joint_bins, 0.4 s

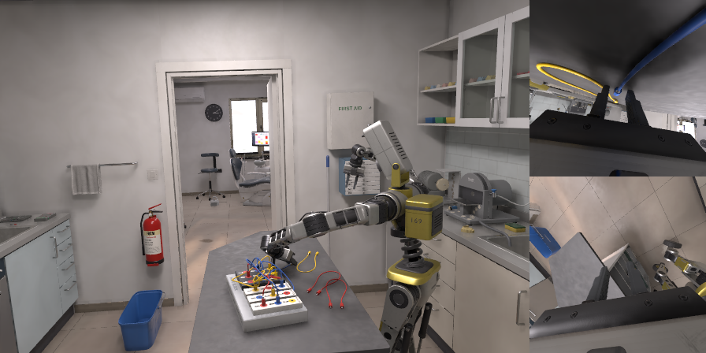R joints 120 52 -86 108 -76 102 -58, 419 -221 289, 24 0 -97, -88 -42 -22, 32. L joints 89 73 -116 81 149 -68 73, 415 330 15, 1 -77 -64, 100 1 0, 30. Torso joints 474. Base. Camera -643 1641 679, 67 -73 -15, -74 -67 -4

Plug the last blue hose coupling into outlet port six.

128 128 128 128 128 128 128 73 128 128 128 128 129 128 127 0 128 128 128 128
